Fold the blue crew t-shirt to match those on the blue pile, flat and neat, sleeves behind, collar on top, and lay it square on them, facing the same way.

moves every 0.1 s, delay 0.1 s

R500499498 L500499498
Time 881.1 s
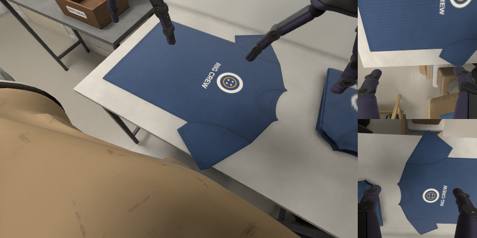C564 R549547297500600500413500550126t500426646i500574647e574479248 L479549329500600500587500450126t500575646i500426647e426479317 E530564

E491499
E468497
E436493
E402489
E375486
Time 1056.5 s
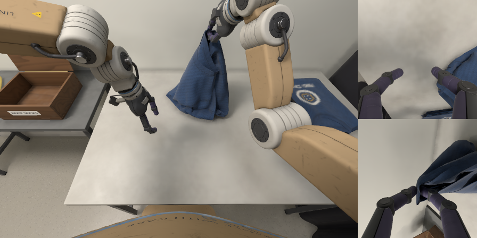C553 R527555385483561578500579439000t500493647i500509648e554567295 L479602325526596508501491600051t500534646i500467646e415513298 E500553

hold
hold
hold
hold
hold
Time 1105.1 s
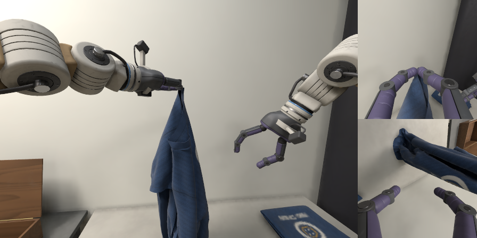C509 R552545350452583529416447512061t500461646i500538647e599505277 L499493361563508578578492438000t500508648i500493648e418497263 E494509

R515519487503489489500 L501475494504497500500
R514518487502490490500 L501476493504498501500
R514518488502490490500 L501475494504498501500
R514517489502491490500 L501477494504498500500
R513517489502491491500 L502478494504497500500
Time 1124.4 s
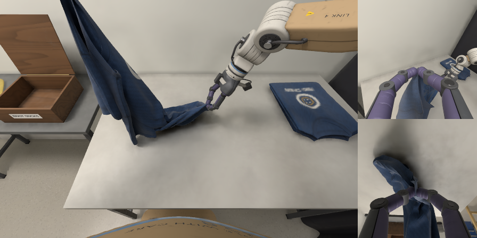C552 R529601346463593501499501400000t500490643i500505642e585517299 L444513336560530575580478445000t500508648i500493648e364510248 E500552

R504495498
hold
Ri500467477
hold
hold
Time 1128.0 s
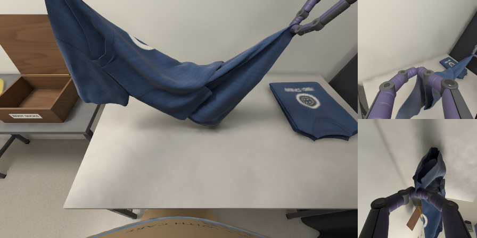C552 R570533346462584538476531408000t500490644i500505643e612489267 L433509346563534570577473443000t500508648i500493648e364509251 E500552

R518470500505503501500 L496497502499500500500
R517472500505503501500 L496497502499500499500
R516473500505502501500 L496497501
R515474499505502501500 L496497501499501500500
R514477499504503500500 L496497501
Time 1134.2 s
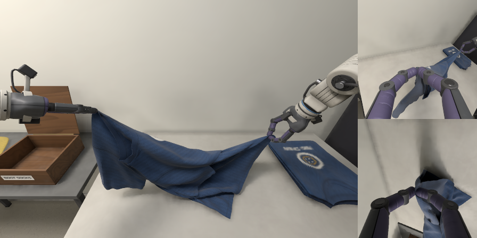C532 R589592363479592534494534406000t500490644i500505643e610519282 L438549340561544566579466448000t500508648i500493648e362526248 E500532

R499528515 L502502502
R498528515501499498500 L502501502
R499527515501500498500 L502501502500500501500
R499525515502500498500 L501502502
R499524514502500498500 L501502502499499500500
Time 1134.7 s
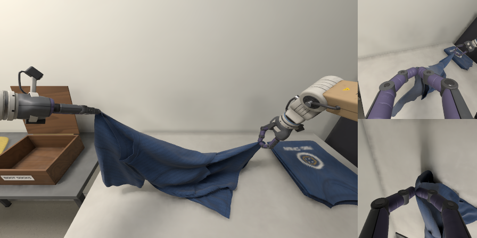C532 R589607372483592535496535406000t500490644i500505643e602529290 L439551342561545566580467449000t500508648i500493648e363526250 E500532

R499523512502499498500 L501501501499499500500
R499521512501500498500 L502501501
R500521511501500498500e472527511 L502501501
R499520511 L501501501
R499518509502500499500 L501500501499500500500
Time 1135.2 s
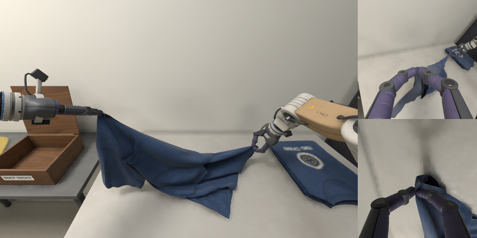C532 R589620379485592536498536407000t500490644i500505643e590542296 L439553343560546566580466450000t500508648i500493648e363525252 E500532

R497515507502500499500 L501500501
R499508503
hold
L501498498
R500498496501500500500
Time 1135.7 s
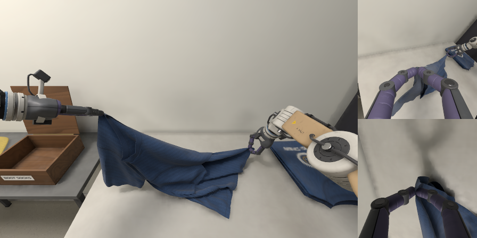C532 R588626383486592537499537407000t500490644i500505643e581554297 L439553344560546565580466451000t500508648i500493648e364525253 E500532

hold
hold
R501498496
hold
hold
L502498499
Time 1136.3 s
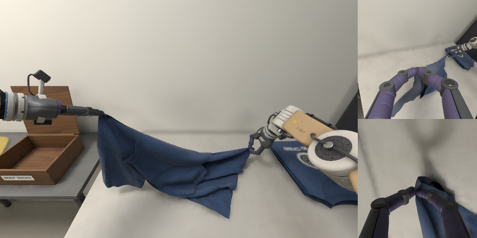C532 R588626383486592538499538407000t500490644i500505643e581554297 L439553344560546565580466451000t500508648i500493648e364525253 E500532

hold
hold
hold
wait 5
E500508
E500531
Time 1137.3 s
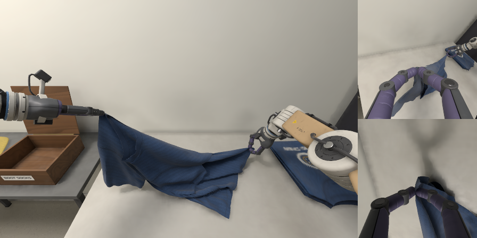C532 R588626383486592538499538407000t500490644i500505643e581554297 L440553344560546565580466451000t500508648i500493648e364525253 E500532

E500559
E500576
E500570
hold
hold
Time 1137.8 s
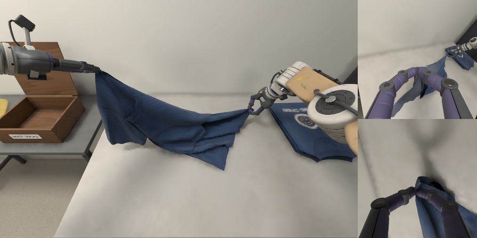C547 R588619386486592538499538407000t500490644i500505643e581547300 L440547347560546565580466451000t500508648i500493648e364519256 E500547

hold
hold
hold
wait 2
R502495492498500500500
R504492489497501500500
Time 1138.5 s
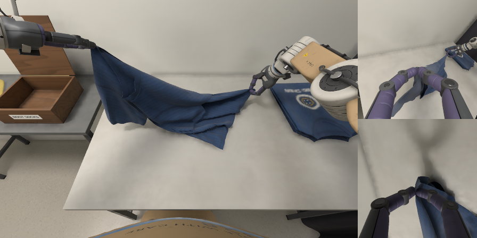C552 R588618387486592538499538407000t500490644i500505643e581546302 L439545348560546565580466451000t500508648i500493648e364517257 E500551

R504490486497501500500
R503489483496501500500
R504487481495501500500
R502487480495502501500
R495490477494503501500
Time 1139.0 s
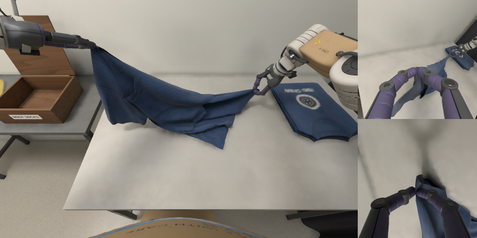C552 R589613381487594532497532405000t500490644i500505643e585538302 L439545348560546565580466451000t500508648i500493648e364517257 E500551

R485494472493503501500
R472499467492504501500
R463502464492506501500
R458503462492506501500
R456503462492506501500
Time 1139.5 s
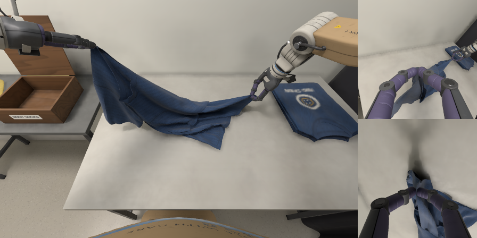C552 R579612368487597522490521403000t500490644i500505643e594528298 L439545348560546565580466451000t500508648i500493648e364517257 E500551

R456504463492507501500
R457505463491507501500
R457505463491506502500
R458505464492506502500
R466508469493505501500
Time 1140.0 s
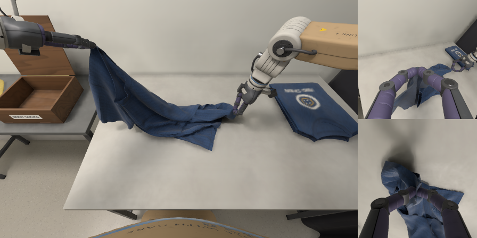C552 R556614349488599510478508403000t500490644i500505643e594528299 L439545348560546565580466451000t500508648i500493648e364517257 E500551

R475512474495504501500
R485515480497502501500
R492519484
R497518488
R498517489
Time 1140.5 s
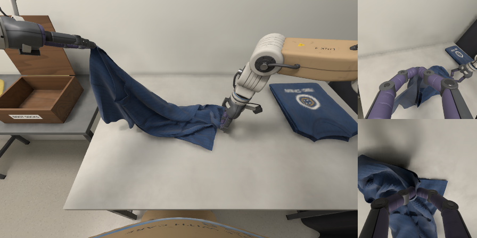C552 R544621337487599504472500404000t500490644i500505643e591533300 L440545348560546565580466451000t500508648i500493648e364517257 E500551

R498515490
R498513491
R499508494
R501502497
hold
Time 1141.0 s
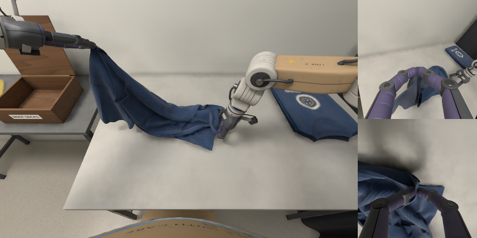C552 R542629332487599504472500404000t500490644i500505643e591538300 L439545348560546565580466451000t500508648i500493648e364517257 E500551

hold
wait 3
R501499500
hold
hold
hold
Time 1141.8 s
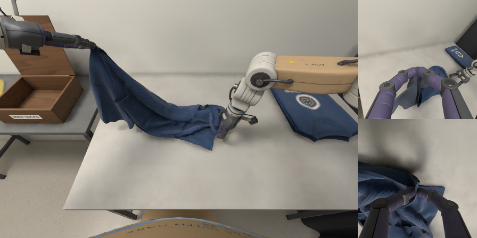C552 R542629333487599504472500404000t500490644i500505643e591539300 L439545348560546565580466451000t500508648i500493648e364517257 E500551

R507497504502497500500
R514495511504495500500
R519493516505493500500
R521492518506491500500
R523492519507491499500
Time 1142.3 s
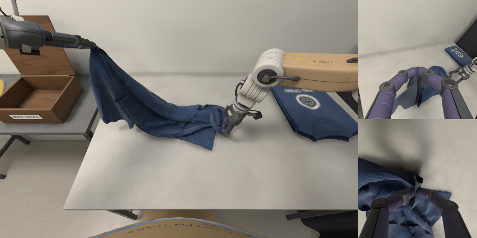C552 R548627338487599508480505402000t500490644i500505643e594537299 L439545348560546565580466451000t500508648i500493648e364517257 E500551

R524493520506491499500
R526497523504494499500
R527501525502498500500
R527503525
R525502523
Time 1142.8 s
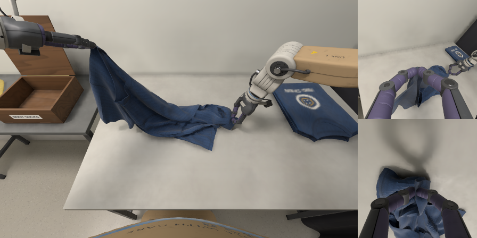C552 R561626351486598513491512401000t500490644i500505643e597536298 L439545348560546565580466451000t500508648i500493648e364517257 E500551

R522502520
R519501516
R512500509
hold
hold
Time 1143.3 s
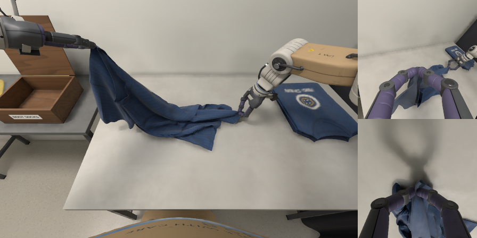C552 R570628360486598514491512401000t500490644i500505643e592538300 L439545348560546565580466451000t500508648i500493648e364517257 E500551

R500499498
hold
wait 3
R506493498i500467477
R510487498t500515492i500478487
R512484498t500495500i500503500
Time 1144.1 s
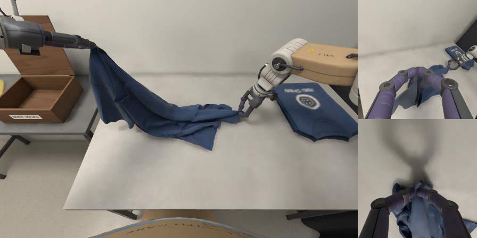C552 R571627360487598514491513401000t500490644i500505643e592537300 L439545348560546565580466451000t500508648i500493648e364517257 E500551

R512484497t500481502i500523503
R508490497t500478502i500527503
R503495498t500484502
Rt500494501i500509501
Rt500499500
